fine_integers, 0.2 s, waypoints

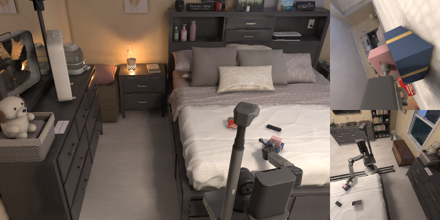R 514 -537 76, 64 -76 -9, 6 17 -98, 40. Base. Camera -945 735 1406, 83 -22 -52, -26 -97 1
51389,-53702,7621,-5347,19061,-16415,4000,0,0,0

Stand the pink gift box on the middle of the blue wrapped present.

51051,-53334,7820,-5345,19062,-16414,4000,-2,21,-1
